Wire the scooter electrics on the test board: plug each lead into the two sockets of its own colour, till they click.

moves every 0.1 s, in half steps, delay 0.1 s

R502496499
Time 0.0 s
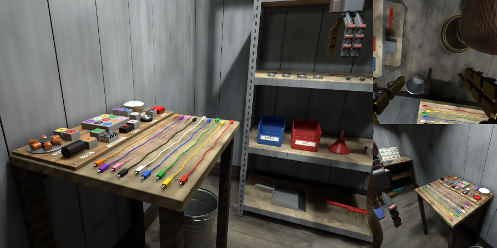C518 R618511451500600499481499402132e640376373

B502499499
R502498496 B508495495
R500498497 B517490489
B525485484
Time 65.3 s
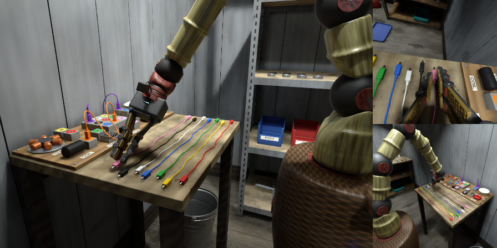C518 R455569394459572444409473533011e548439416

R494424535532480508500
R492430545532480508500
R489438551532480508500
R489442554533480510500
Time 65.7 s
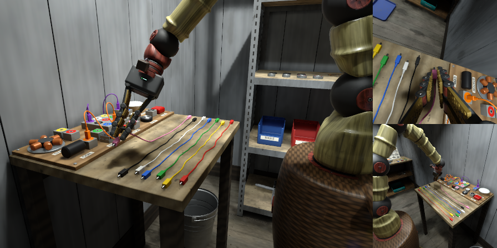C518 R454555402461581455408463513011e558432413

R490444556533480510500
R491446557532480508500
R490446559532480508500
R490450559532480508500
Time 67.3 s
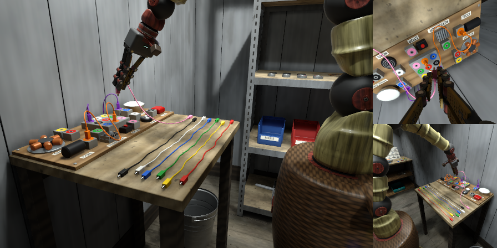C518 R442534457448585509438470428011e566428416

R492532562533480510500
R496554546533480510500
R500562526527484509500
R501556512525486509500
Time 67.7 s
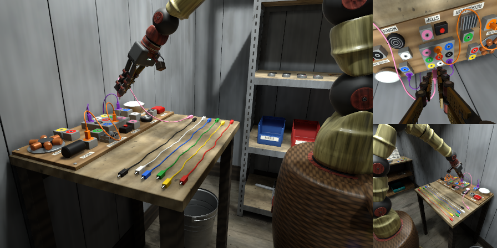C518 R440542469441578520450484415011e563430419

R505552506521488507500
R505546506519490505500
R505538506515490503500
R505532504511492504500
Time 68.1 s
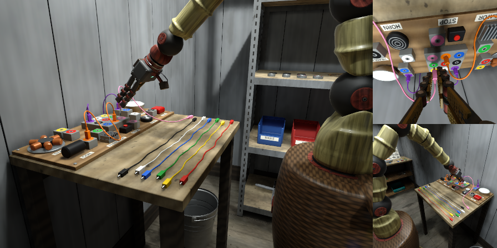C518 R440553470436572526458496409011e560435420

R507524502e508548497
R506516501
R501508502500500500500
hold
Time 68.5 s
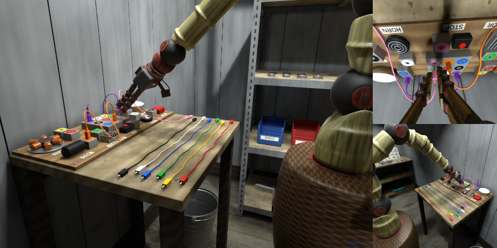C518 R440558471434571527461498408011e562444420

hold
hold
hold
hold
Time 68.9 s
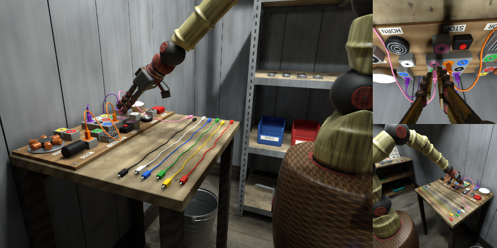C518 R440558470434571527461498408011e562444419

R503504500
R504508499
R504510499
R504510502
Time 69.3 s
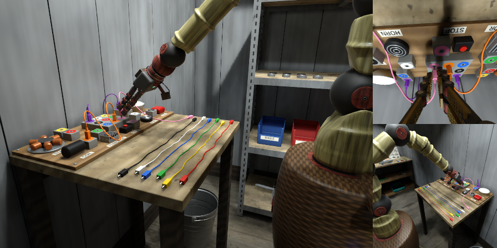C518 R441559470434571527461498408011e562445419

R504512502
R504518502
R503524500
R503528500
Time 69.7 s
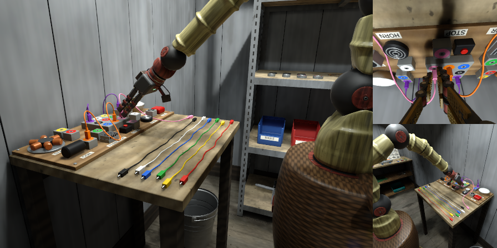C518 R441561470434570527461498408011e563449419

R503536500
R504538502
R506534501
hold
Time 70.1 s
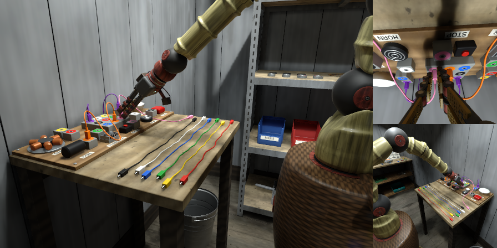C518 R441562470432568528461498408011e564453419

hold
R503514500
R503500500
R503496500
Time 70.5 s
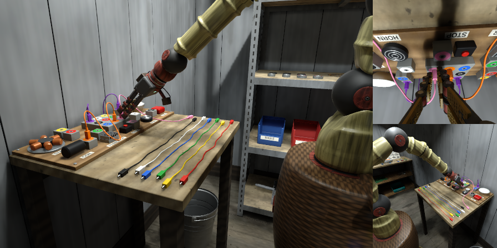C518 R441562470433569527461498408011e564452419

hold
hold
R503496500500500500511
hold
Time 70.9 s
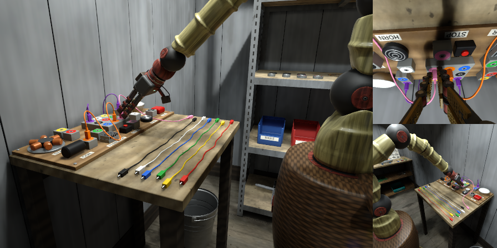C518 R441562470434571527461498408010e562448419

hold
hold
hold
hold
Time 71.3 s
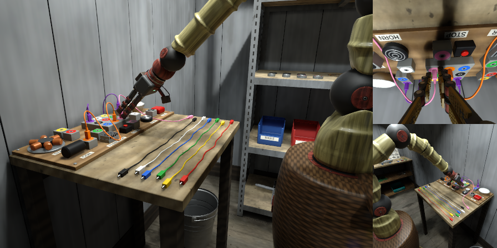C518 R441562470434571527461498408022e562448419

R504494502
R507486499
R509474498500500500503
R507458499
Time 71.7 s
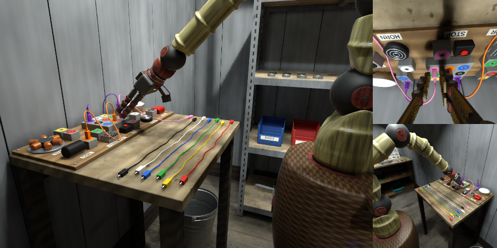C518 R441560470434571527461498408022e563447419

R504444502
R496440505
R488444507
R488454507499498498500
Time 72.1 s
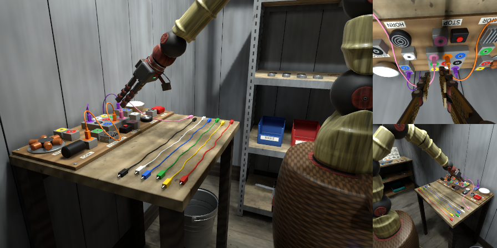C518 R441550470434571527461499408022e563437419

R492464506500496497500
R498470504501496494500
R498474504501496494500
R496474505501496494500
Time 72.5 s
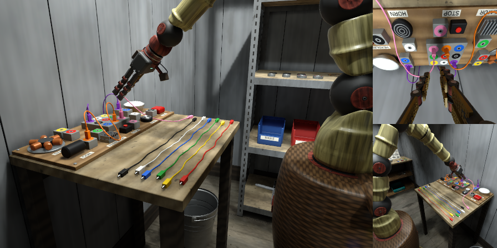C518 R439544471436573525463499407025e561431420

R499472506502496493500
R516466511503490485500
R534462517503482475500
R547466527503478468500
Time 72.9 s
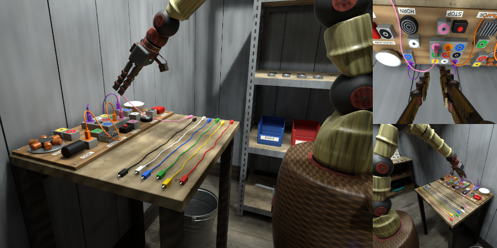C518 R441538473443579522471505405025e563429420

R553482529504478466500
R556494530504478466500
R555498528504478466500
R555496528504476466500
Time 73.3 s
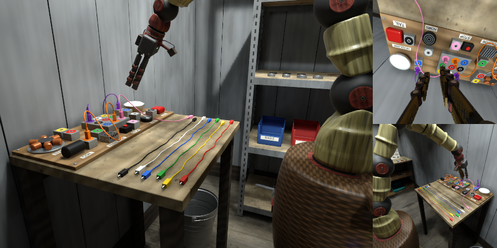C518 R451535478458589517486512402025e565428422

R555498528504476466500
R555500528504478466500
R554504527503478465500
R552512525503478465500
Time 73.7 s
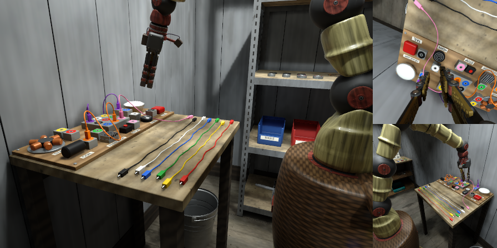C518 R462536484477596514505516401025e563429425

R552520525504478466500
R550524525504476466500
R547526522504476466500
R544530521504478466500
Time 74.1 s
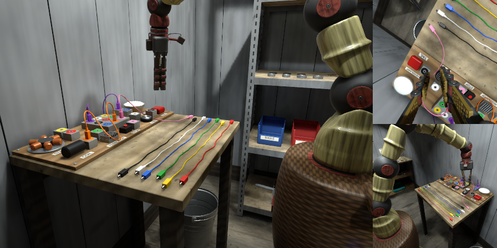C518 R473540490501599515527514405025e557433430

R545534518504478466500
R545532518504476466500
R546532520506476465500
R544530521506478465500
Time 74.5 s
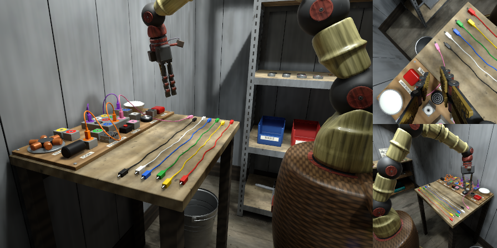C518 R481547494519596518543509410025e552437432

R545534518504478466500
R545534518504478466500
R545536518504478466500
R542536518504478466500
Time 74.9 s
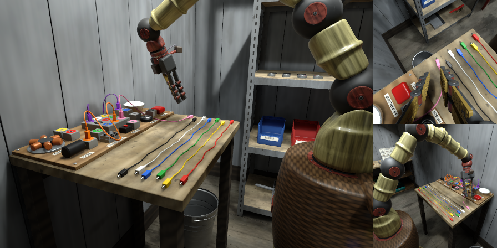C518 R490554498538589526558499418025e546442434

R538540516504476466500
R530540512504476466500
R521536507505478468500
R512524503505482474500
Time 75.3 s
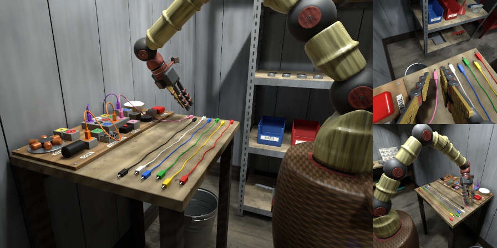C518 R497563501555575537570484430025e536450436

R507514499504486479500
R504506499503492488500
R503502500501496494500
R503498500
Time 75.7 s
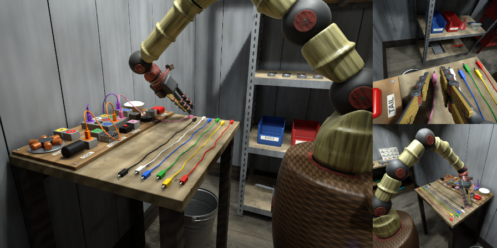C518 R497566501559569542572478435025e532454436

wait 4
R502498499
hold
hold
hold
R505508496500502500492
R506518495
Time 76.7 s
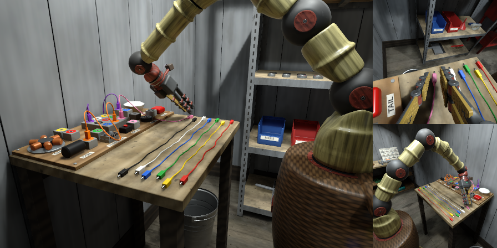C518 R497566501559569542572477435025e532454436

R505522496500502500500
R502518499
R503514500500500503494
R503512500
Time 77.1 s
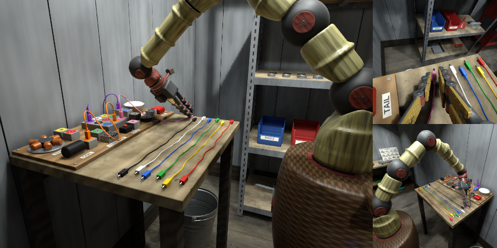C518 R498570500560568541571477434017e530456437

R503504500500500500500
hold
R502500499500500500486
hold
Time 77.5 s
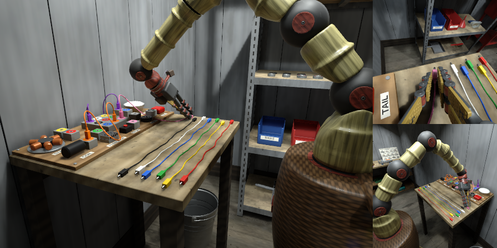C518 R498572501560569541572477434014e530457437

hold
hold
hold
hold
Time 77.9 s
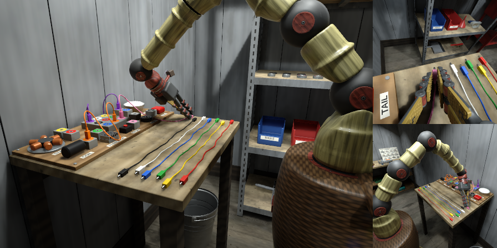C518 R498572500560568541572477434011e530457437

hold
R501500502
hold
hold
R500488500496504508500
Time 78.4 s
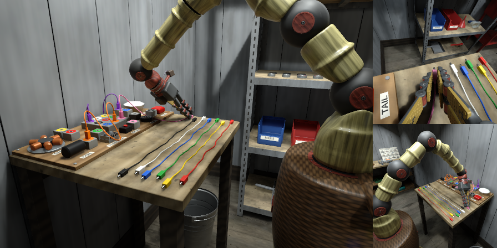C518 R498572500560569541571477434011e530457437

R498472497494508518500
R494444489491512527500
R492420476487516533500
R483416462484518535500
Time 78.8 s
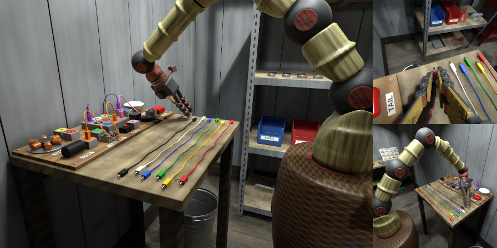C518 R497567500554576536570482431011e535451436

R478426452484518535500
R471438444486518534500
R470440439486518534500
R470446435484516535500
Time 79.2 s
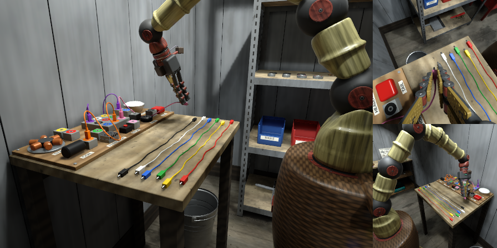C518 R492551489535591521564493423011e552437430

R470450432484516535500
R466458430484518535500
R465466429484518535500
R463472427484518535500
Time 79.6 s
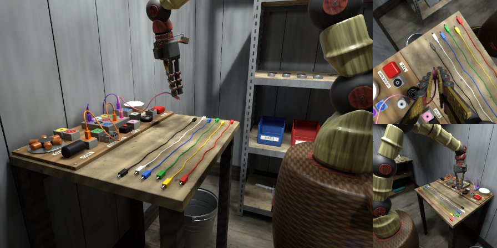C518 R485542475513599509555500416011e562430423

R462474425485518537500
R461476424485516537500
R459478428484516535500
R450480440484516535500
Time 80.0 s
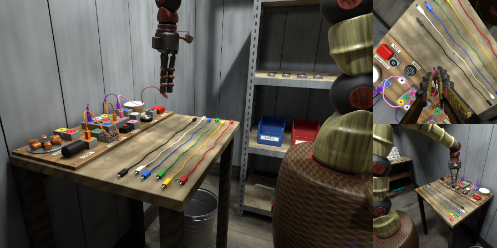C518 R476537460488599500544505410011e572425417

R440482458484518535500
R434490493484516535500
R431500526485516537500
R437522546485516537500
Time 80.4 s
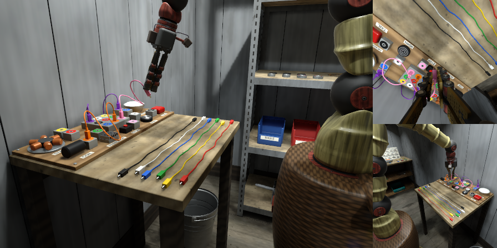C518 R466534453468594493533505406011e574424416

R447540549485518537500
R467560536487518535500
R485574519489516531500
R499574508491514527500
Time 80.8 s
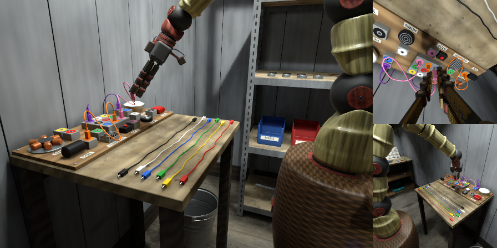C518 R454542461445582489521501402011e569428423

R504566505493512523500
R504550502495508516500
R504534502
R503514500
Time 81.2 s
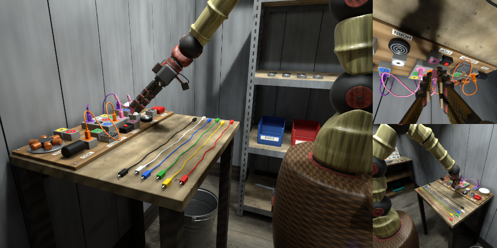C518 R454555462431572490512498401011e565433427

hold
hold
R502498499
hold
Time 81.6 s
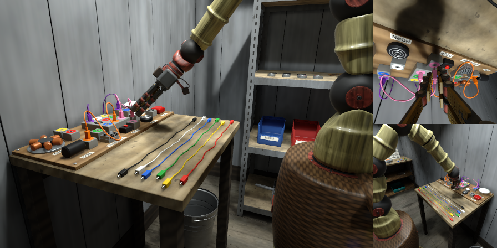C518 R454558463430571490512498401011e565434428

R503502500
R504506499
R504510499
R502508499
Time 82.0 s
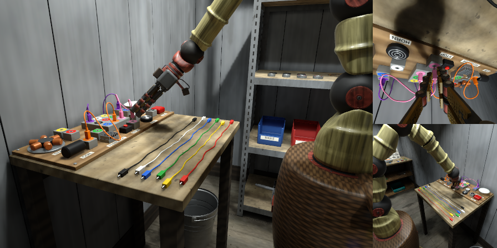C518 R454559463431571490512498401011e564435428

R502510499
R503516498
R504522499
R504526499
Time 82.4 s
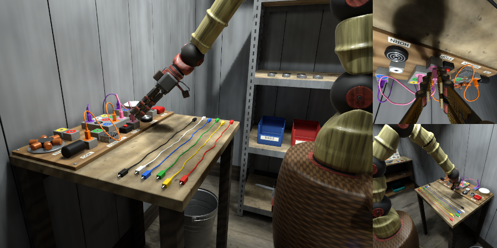C518 R454560462430571490512498401011e563436429

R503530500
R502532499
R503534498
hold
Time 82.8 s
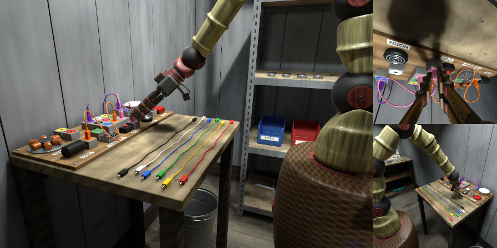C518 R454562463428569490512499401011e562438430

R503534498
hold
hold
R503520498
R503504498
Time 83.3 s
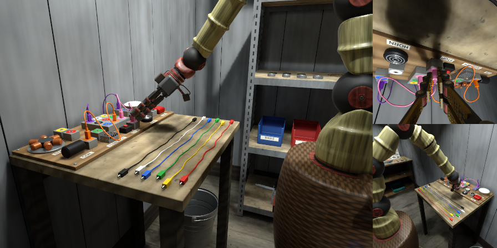C518 R454562463428568490512499401010e562438430

R503496498
hold
hold
R504498499500500500511
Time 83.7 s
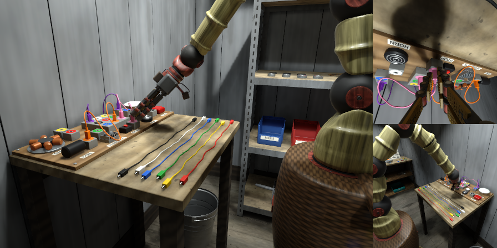C518 R454562463430571490512498401010e563437429

hold
hold
hold
hold
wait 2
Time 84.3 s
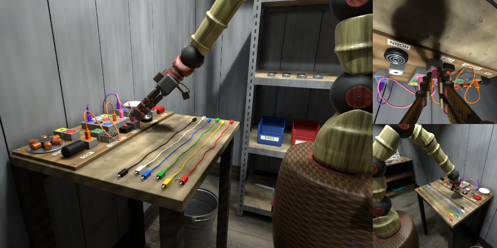C518 R454562463430571490512498401010e563437429

hold
hold
hold
R500496500
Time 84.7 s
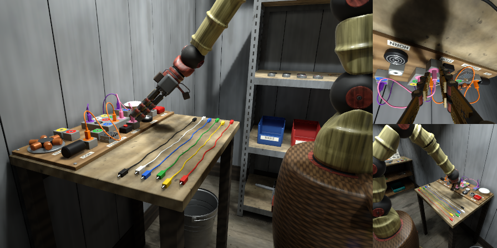C518 R454562462430571490512498401022e563436429

R503490500
R507480499500500500503
R508462501
R507448499
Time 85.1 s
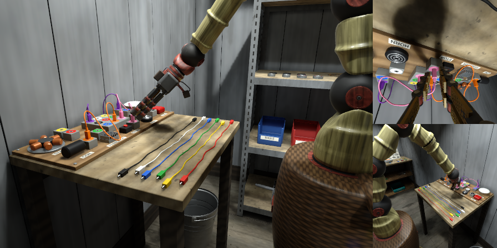C518 R455560462431571490512498401022e564436429

R499440498
R489440499
R482440496496504498500e509490488
R482442494491510495500e507490487
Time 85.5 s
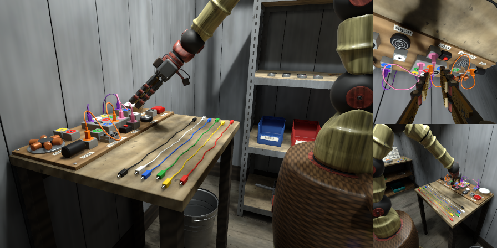C518 R453548462431571490512498401025e569431425

R489442486483516491500
R498446474477520487500
R506462459473524485500
R509478447473524485500
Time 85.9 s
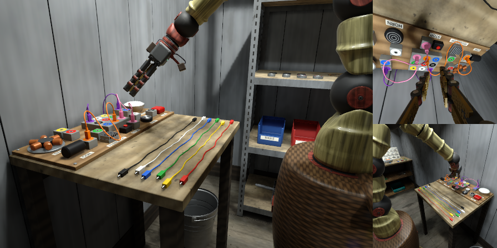C518 R451538459435575489499485401025e572428422

R512490440473524485500
R512496440472524484500
R510498441472524484500
R510498441473524485500
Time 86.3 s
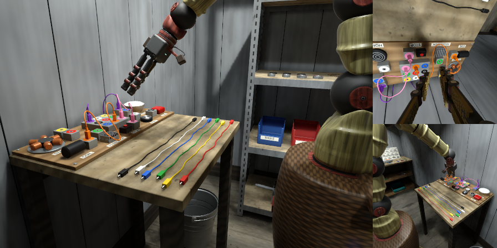C518 R453536446442580486479468407025e574425417

R511498443473524485500
R513500442472524484500
R511500443472524484500
R510502444473524485500
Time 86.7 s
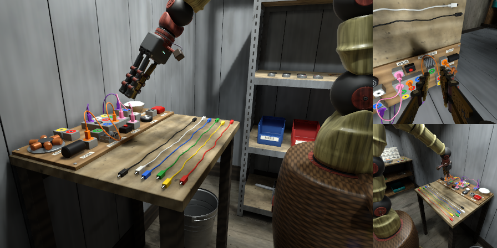C518 R455537433449583479457454422025e574424414

R511508446473524485500
R511512446473524485500
R512518447472524484500
R511522449472524484500
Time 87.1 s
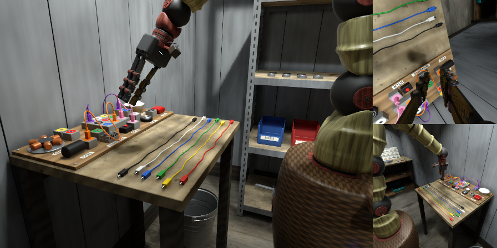C518 R457539423453584474442448438025e574424412

R510526451473524485500
R509526453473524485500
R509524453472524487500
R509524453472524487500
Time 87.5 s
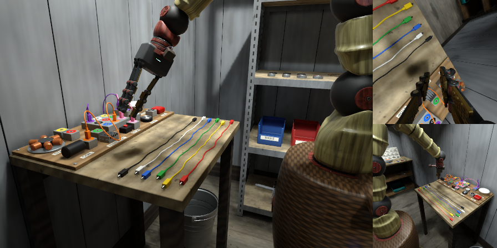C518 R458545412457584466426446460025e570425412

R510526451473524485500
R512526453473524485500
R512526453473524485500
R512526453473524485500
